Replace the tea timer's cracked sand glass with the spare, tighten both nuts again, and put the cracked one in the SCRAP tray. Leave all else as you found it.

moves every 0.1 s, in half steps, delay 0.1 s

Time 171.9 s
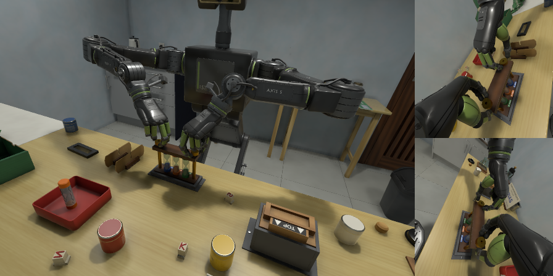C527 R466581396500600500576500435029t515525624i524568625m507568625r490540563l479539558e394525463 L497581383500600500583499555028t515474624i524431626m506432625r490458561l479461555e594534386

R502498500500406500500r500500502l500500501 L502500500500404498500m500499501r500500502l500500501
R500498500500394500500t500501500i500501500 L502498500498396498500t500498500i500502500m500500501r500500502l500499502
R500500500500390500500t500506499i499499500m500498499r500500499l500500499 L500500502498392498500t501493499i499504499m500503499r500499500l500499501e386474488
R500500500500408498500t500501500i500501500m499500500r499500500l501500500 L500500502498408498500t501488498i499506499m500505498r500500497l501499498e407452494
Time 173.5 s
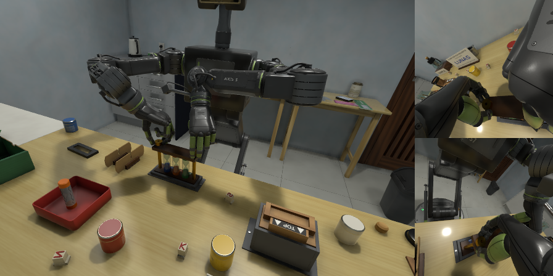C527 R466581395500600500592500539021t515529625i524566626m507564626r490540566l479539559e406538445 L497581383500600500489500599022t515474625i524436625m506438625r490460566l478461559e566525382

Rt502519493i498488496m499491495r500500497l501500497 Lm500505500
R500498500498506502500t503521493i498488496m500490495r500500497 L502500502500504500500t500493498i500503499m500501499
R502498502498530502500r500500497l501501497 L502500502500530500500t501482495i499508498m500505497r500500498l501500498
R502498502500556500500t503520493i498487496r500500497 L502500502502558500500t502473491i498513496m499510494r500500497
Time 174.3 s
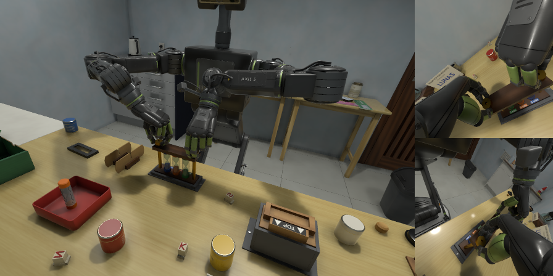C527 R465581395499600500599501489017t514531624i525564625m506562624r490540560l479540554e398536455 L497581383501600500538499593019t517471624i524433626m505442624r490460562l479461556e580524383

Rm500491496r500501498l500501498 Lt501475491i498520494m500505498r500500497l500500498
Lt507478492i496522493m500500501l500500498
R502498502t503527490m500494497r499501499l500501499 Lt510479493r500499497l500500498
Lt513478493m500503500l500499498
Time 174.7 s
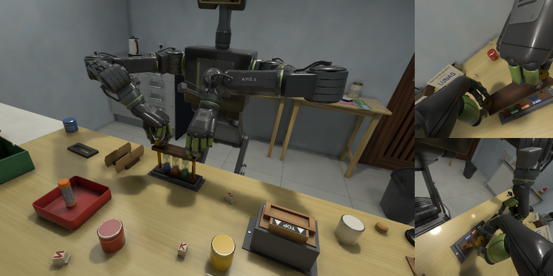C527 R465581395499600500600501498017t516530624i524563625m506560624r491541557l479541552e399537453 L497581382500600500530500595008t507465622i524435626m505449622r490460559l479460553e578524383

Lt510478492i498516495m500506497
Rt501519494i499490497m500495498 Lt510479492
Rt500506498i500497499m500499499 Lt509489497i498510497m500498500r500500502l500500502
Rt500499500i500501500m500501500 Lt509506501i499500499m501486503r500501504l501501505
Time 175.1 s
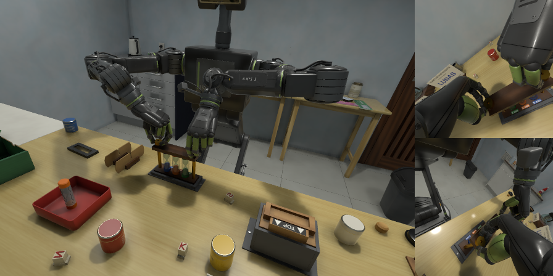C527 R465581395499600500600501498017t516530624i524563625m506560624r490542557l478542551e399537453 L497581382500600500530500595004t507461622i524435626m505450622r490459557l479459552e578524383

Rt500497500i499504500m500503500 Lt508515503i499494500m501481504r500501508l500501505
Rt500496500i499506500m500506500r500500501l500500501 Lt509516503i500493500m501483503
Rt499494500i500507500m500509501r500499504l500500503 Lt508513502i500494500m500491501l500500502
Rt499496500i500504500l500499503 Lt503505500i500498500m500495500r500500502l500500502
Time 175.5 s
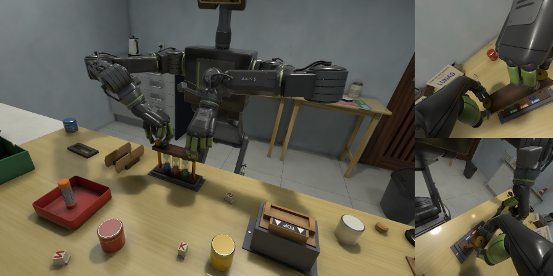C527 R466581395499600500600501498024t516526624i523567625m506564624r490542557l478542552e400537453 L497581383500600500530500595028t514474624i523430626m506433625r490460564l478461557e578524383

Rr500499506l501498505 Lt500500499m500496500
Rl500499503 Lt499498500
Rm500501500r500500504 Lm500499500l501500501
Rl500500502 Lm500501500
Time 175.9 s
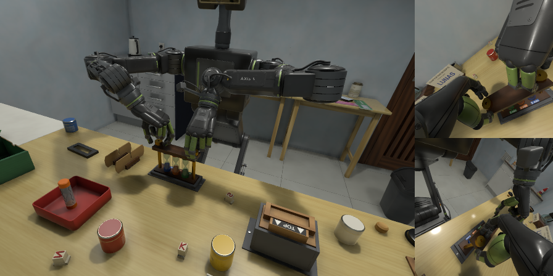C527 R465581395499600500600501498034t515522624i523571625m506570625r490540563l478540557e399537453 L496581383500600501530499595036t516478624i524428626m506427625r490460566l478461559e577524383

Rr500500502 Lt499500500
hold
Lm500501500
hold
Rl501499501
R501496504 L502496502
hold
R502498502
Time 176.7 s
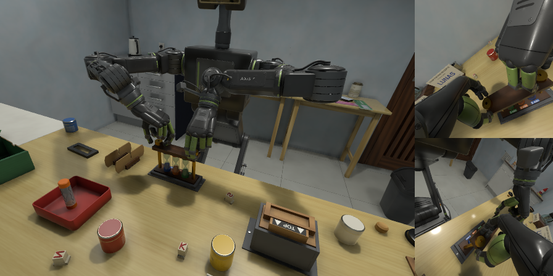C527 R466581395499600500600501498034t515522624i523571625m506571625r490540566l479539559e399537453 L497581383500600501530499595034t515478625i524428626m506429625r490460566l479461559e577524383

hold
Rt500501500i500499500m500499500 Lt500498500i500502500m500501500
R501498504t500505500i500495500m500496500 L499498504t500494500i500505500m500505500
R503498507m500496500 L498498508i500505500
R503498507498500498500t500504500i500495500m500496500 L498498508t500495500i500506500m500505500
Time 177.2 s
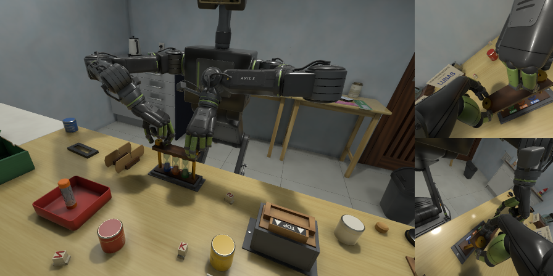C527 R466581396499600500600501498029t515525624i523568625m506569625r490540566l479539560e399537453 L496581383500600501530499595028t515474625i524432626m506432625r490460566l479461559e577524383

Rt500504500i500495500m500496500 L499498504t500495500i500506500m500505500
Rt500504500i500495500m500496500 Lt500495500i500501500m500505500
Rt500499500i500495500m500496500 Lt500499500i500502500m500501500
R502498502i500500499m500496500 Lt501489497i499507498m500504498r500500498l500500499
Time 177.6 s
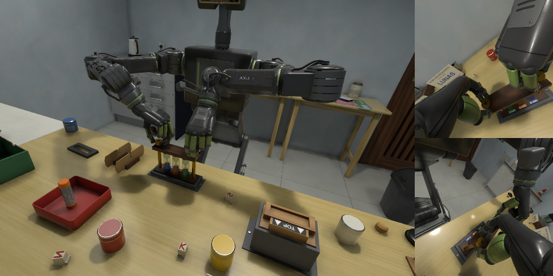C527 R466581396500600499600500498022t515527625i524563626m506564625r490540566l479539560e399537454 L496581384500600501530499595021t515471625i524435626m506436626r490460566l479461559e577524382

Rt500502500i500498500m501500500 Lt502481493i499511496m500508496r500500497l500500497
Rt501514497i499494498m500497498r500500498l500500499 Lt502480493i499511496
Rt502523493i499489497m500492496r500500497l501500497 Li498512497m499509497r500500497l501500497
Rt502521494r500500497 Li498512497r500500497
Ri498490497r500500497l501501497 Lr500500497l500499498
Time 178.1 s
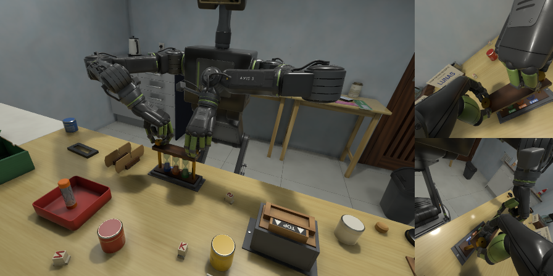C527 R466581396500600500600500498019t514529624i524562625m506563625r490540565l479539558e399537454 L496581384500600501530499595018t514469624i524436625m506437625r490460563l479461556e577524382

Rt503519494r500500497 Lt503481494r500500497l500500498
R502498502500518500500r500500497l500500498 L500498502500518502500
R502498502500546500500r500500497l500500498 L499498504500546502500m500507497r500499497l500499498
R503498505500546500500 L501498504500546502500
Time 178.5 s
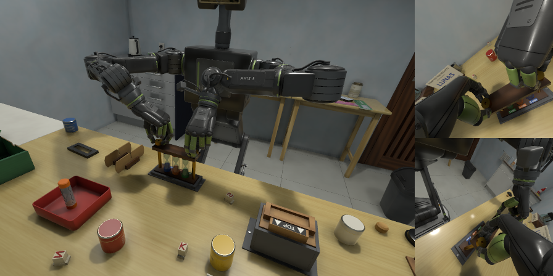C527 R466581396500600500599500488018t514529624i524562625m507563625r490540561l479540555e397537457 L496581384500600500539500592018t514470624i524436626m505438625r491460559l479460553e581525383

R503498505500524500500t504519494m499492497r500501497l500501498 L501498504500524502500
L500498502500506500500r499499499l500499499
R500498500t504522493i498489497m499491497l500501498 Lt503479493i498512496m500507497r499499499
Rt504526491i498487496m500490496r500501499 Lt504475491i498514495m500509496
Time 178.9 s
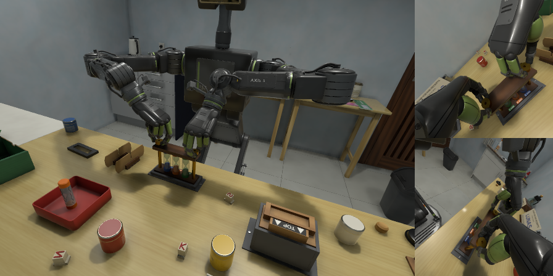C527 R466581397500600500596500472018t515529624i524561625m506562625r490541558l479540553e396536459 L496581384500600500554500584018t514470624i524437626m506438625r490459557l479459552e584525384

Rt503521493i498489496m500492497l500501499 Lt504473490i497515495m500510496r500499499l500500499
Rt503519494i499490496m500493497r500501499
R502498502500510500500r499501499 L499498504502508500500i497515495r500498499
R502498502500532500500r499501499e488486516 L499498504502532500500
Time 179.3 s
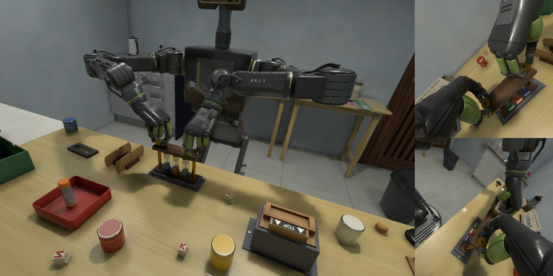C527 R466581396500600500596500472018t515529624i524561625m506562625r490542556l478542551e396536459 L496581384500600500554500584017t514470624i523437626m506438625r490458556l478458551e584525384

R501498504500550500500r500501499 L499498504500550502500
R501498504500558500500 L499496504500558502500
R502498502500550500500t503521493 L498496502502550502500t505475490i498514495m500508496e529502510
R502498502498528500500t503524492i497489496m500491496 L498498502500526502500t504480493i499511496m500506497
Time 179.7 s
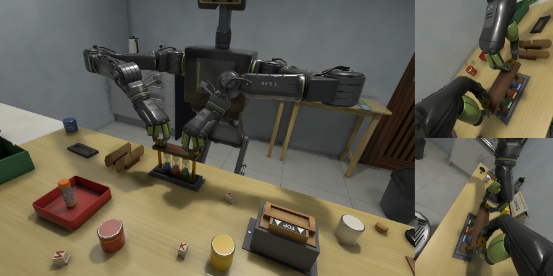C527 R466581397500600500580500440018t515529624i525561625m506562625r490543556l478542551e393533463 L496581384500600500580500560017t514470624i523437626m506439625r490457556l478458551e592527386

Rt504526491i497488496m500490496 L498498502500508502500t504477492i499513496m500507497
Rt504528490i497487496 Lt504474491i498514496m500508497
Lt504471489i498515495m500509496
R502498502502510500500i498487495 L499498504500510500500
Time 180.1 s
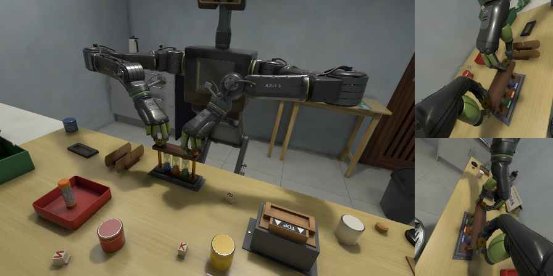C527 R466581397500600499575499434018t514529624i524561625m506562625r490543556l478542551e393531464 L496581384500600500584500554017t515470624i524437626m506439624r490457556l478458551e594526386

R500500502502536500500 L499496504500536500500
R500500502500558502500 L500496502500558500500
R500500502500568502500 L500496502500566502500t504474490i497514495m500508497
R502500502500570500500e510490480 L500496502500568502500t504480493i497511496m500505498
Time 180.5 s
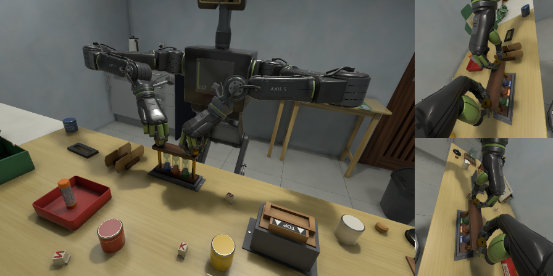C527 R466581397499600500552500415017t514529624i524560625m506562625r490543556l478542551e393530464 L496581384500600500597500526017t515470624i525437626m506439624r490457556l478458551e596527387

R502500502500570500500t506527490m499489495 L500496500500570502500
R500500502500570500500 L500496502500570502500t502480494
R500500500500570500500 L500496502500570502500t500481494i499513496e472520488
R500500500500570500500 L500496502498570502500t499481494i499514496
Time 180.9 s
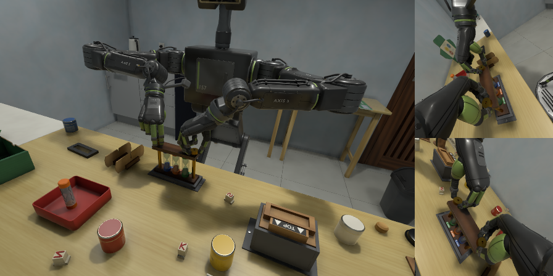C527 R466581397500600499503499400017t514529624i524560625m506563625r490543556l478542551e396528459 L496581384500600501597500475017t518469624i523435626m506439625r490457556l478458551e595531386

R500500502500570500500 L502498502498570502500t499480493i498515495
R500498502500570500500e547498445 L501500504500570500500t498478492i497517494m500508497
R500498502502570500500 L501496504500570500500t498476491i497517494m500509496e442508486
R498498502500562500500t508526490m500487495e546494455 L501496504500562500500t498475490i498518494m500510496
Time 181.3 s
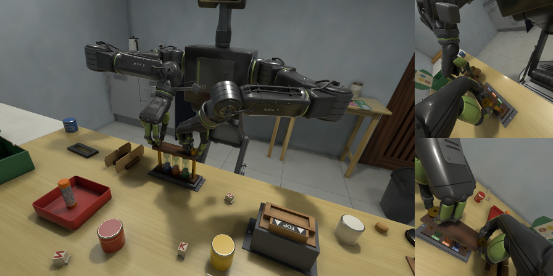C527 R466581396500600499449500414016t512530624i525559625m506563625r490543556l478542551e407527444 L496581384500600501568501426016t519468624i523436626m505439625r490457556l478458551e582536383

R498498502500546500500e531484470 L500494502498546502500t497475490
R500498502500488500500t511527490e494504507 L500498502500488500500m501509496
R502498502 Lt495476491
hold
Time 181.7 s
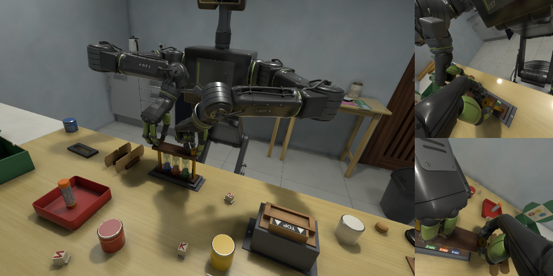C527 R466581396500600499443500418017t513530624i525560625m507563625r490543556l478542551e410526442 L496581384500600501562501422016t519468624i525436626m506439625r490457556l478458551e579535382

hold
Lt496474490i496516494
Rt507519494i497491497m499491496 Lt497481493i497511496m500507497
R498498500502500500500t502506499i499497499m500497499 L502496500498500500500t499495498i500503499m500502499
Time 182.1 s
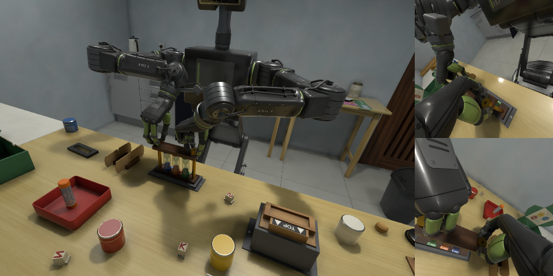C527 R466581396500600499444500417017t513530624i525560625m507563625r490543556l478542551e408527443 L496581384500600501563501423016t518469624i524437626m506438625r490457556l478458551e581535382

R496498499t500499500i500501500m500501500 L502496498t500501500i501499500m500499500
R496498499t500497500i501503500m500503500 L502496498t500503500i501497500m500497500
R498498502500490500500t501496500i500506500m500506500r500500501 L502494498498490500500t500505500i500495500m500495500
R500496502500456500500t501496500i499507500r500497503l500499501 L502494500498456500500t498506500i499496499m500494500r500501502l500501501
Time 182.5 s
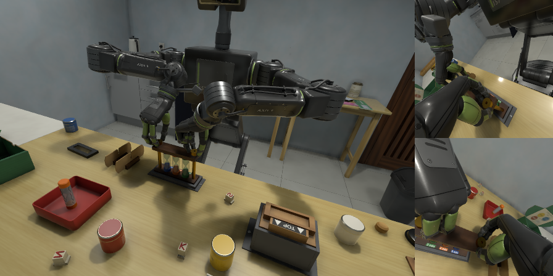C527 R466581396500600500445500417023t513526624i525563625m506565625r490543556l478542551e408527443 L496581383500600500564500423022t518471624i525433626m506435625r490457556l478458551e581535382

R501496504500422498500t501498500m500503500r500498506l501498505 L502498502500422500500t498503500m500496500r500502506l501502505
R501496504500406498500t501500500r500499504l500499504e443508574 L501498504500406500500t498501500i499500500m500499500r500501504l500501504e566478518
R501498504500404498500r500500506l500499503 L502498502500406500500r500502506l501501506e553456520
R500498502498412498500l501498503 L500498502502414500500t499500500r500501505
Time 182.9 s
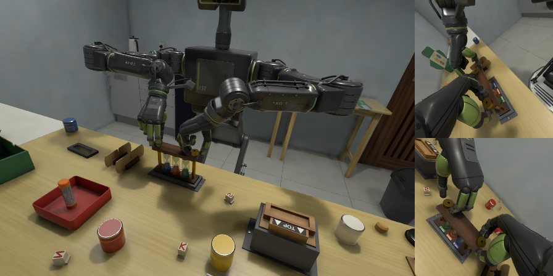C527 R466581396500600501498501400030t514524624i524569625m506569625r490540561l478540555e399528454 L497580383501600499595499470030t516475624i524430625m506431625r490458561l478460555e592532385

R500498502498422498500r500500504l501499503e474498546 L500500502502422500500l501501504
R500498500498424498500t501504500i500499500m500498500l501500503 L501502504502424500500t500497500i499502500m500501500r500500502e505484505
R500498500498422498500t501510498i499496499m500496499r500500499l500501500 L503502505500422498500t500491498i499505499m500504499r500500499l500500499e493516496
R500498500498428498500t501504499i500498500m500498499r499500500l500500501 L502500502500428498500t500496499i500503499m500502499r500500501l500499500e486542489
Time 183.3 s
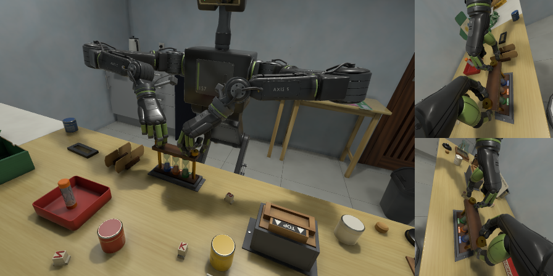C527 R466581396500600501555501416027t515527624i524568625m506568625r490540566l479539559e393528464 L497581383500600500596500528027t516474624i524432626m506432625r490460565l479461559e597525388

R500498500498454500500t500498500m500500501r500500501l500500501 L498500500500454500500t499502501i501500500m501500501l500500501
Rt499496501m500501501r500500501 L498498498500482502500i500499500l500500501e493514496
R503500503500496500500t499497501 Lt500503501
hold
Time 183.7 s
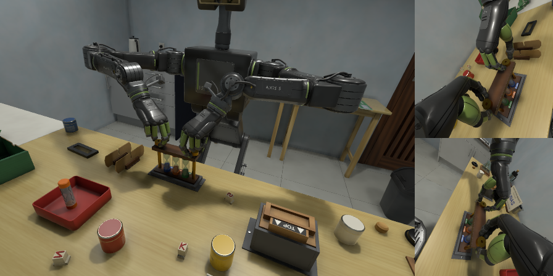C527 R465581396500600500576500435026t515526624i524567625m506567626r490540566l479539559e393530464 L496581383499600500584500554027t515474625i524433625m507433626r490460566l479461560e594531386

Rt500501500 Lt501500500
R500498502t500506499i500496500m500494499 Lt500493499i500504500m500506499
R500500502 L502500502
R500500502500502502500t500502500i500495500m500494500 L501500504500500498500t500499500i500504500m500506500
Rt500499500i500495500m500501500 L501500504t501499500i500501500m499500500
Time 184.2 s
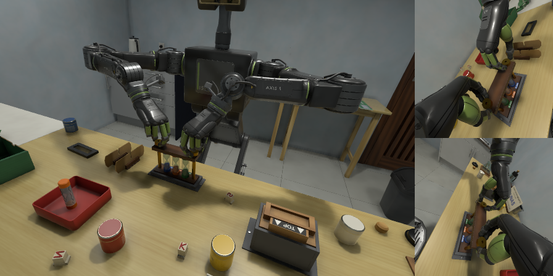C527 R466581396501600500576500435021t515528624i524564625m506564625r490540566l479539559e393530464 L496581383499600500584501554021t514472624i524435625m507437625r490460566l479461560e595531386

Rt500506499i499498500m500497499 L502500502500502500500t501489497i499505499m499504498r500500499l500500499
R499500504500502500500t501517495i498494498m499492496r500500497l500501498 Lt502478493i499509497m499508496r500500497l501500497
R499500504500506500500t502520494i498493497m499490496l501500497 L500500502500506500500t503473490i498513496m500512495
R500500502500526500500i499492497r500500497l501500497 L500498502500526500500i498513495r500500497l501499497
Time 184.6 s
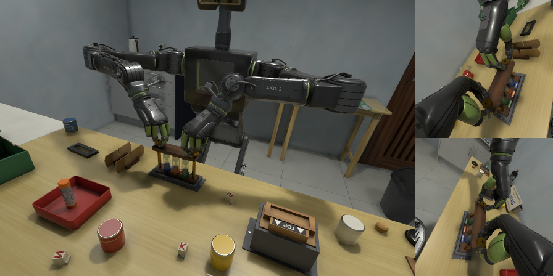C527 R466581396500600500575500434019t515529624i524563626m506564625r490540565l479539559e393530464 L497581383500600500585500553018t514470624i524436625m506438625r490460565l479461558e595531386

R500500502500550500500i499491497m500489496r500500497l501500498 L500498502500548500500i498514495r500500497
R500498502500562500500t503521493i499490497m500488495r500500497l500500498 L499496504500560502500r500500497l500500498
R498498502500560500500t504524492i498490497m500486495r500500497l500500498 L497496503500560502500t500475491i498515495r500500497l500500498
R498498500500538500500t506526490i497489496m499486494r500500497l500500498 L497496503500540502500
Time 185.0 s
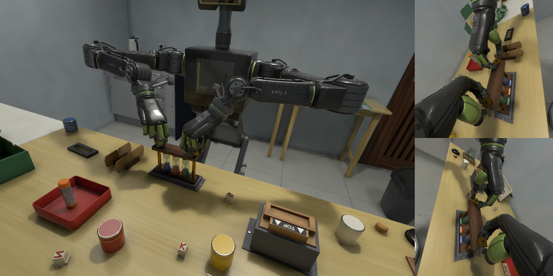C527 R466581396500600500552500414018t513530624i524561625m506563625r490540561l479539555e393528464 L497581383500600500597500526016t518469624i524435625m506441624r490460561l479460555e597532387

R498498500500516500500t508526490l500501498 Lt496475490i498517495m500506497r500499497l500499498
Rr500501498l500501498
Rt511526491r500501498l500501498 Lt494476490l500499498
R500498502 L500498502500500500500r499499498
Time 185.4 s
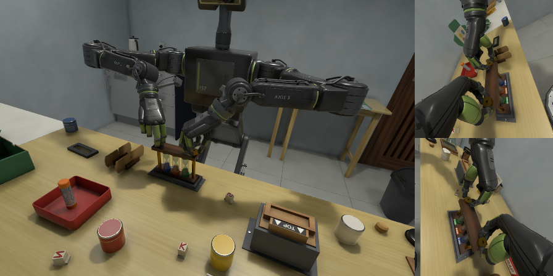C527 R466581396500600500536500407017t510530624i524560625m506563625r490541558l479540552e394528463 L497581382500600500600500509015t520468624i524434626m506442624r490459558l479459552e597533387

hold
Rt511527490r499501499l500501499 Lt493477491i497518494r500499499l500499499
hold
R500498502500500500500 L500498502500500500500
